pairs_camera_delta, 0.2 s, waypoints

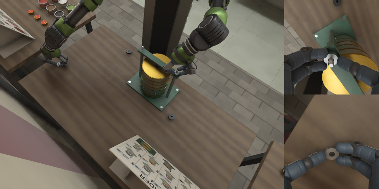R -477 -169 1017, -6 46 88, 100 -3 8, 14, tips 0 -17 129, 12 15 131, -12 13 131. L 144 -89 754, -6 46 89, -97 19 -16, 14, tips 0 17 129, 12 -14 131, -12 -14 131. Base. Camera 851, 6 -46 -89

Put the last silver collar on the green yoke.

R: position x=+2 y=-5 z=-9 rotation rx=+0.3 ry=-0.2 rz=-0.4 grip=-3 thumb thumb_x=+0 thumb_y=+2 thumb_z=-1 index index_x=+0 index_y=+0 index_z=+0 middle middle_x=+0 middle_y=+0 middle_z=+0 | L: position x=-1 y=+0 z=+1 rotation rx=-0.3 ry=+0.4 rz=-0.2 grip=+9 thumb thumb_x=+0 thumb_y=+5 thumb_z=+0 index index_x=+0 index_y=-5 index_z=+0 middle middle_x=+0 middle_y=-5 middle_z=+0 | base forward=+0 left=+1 turn_left=+0.0
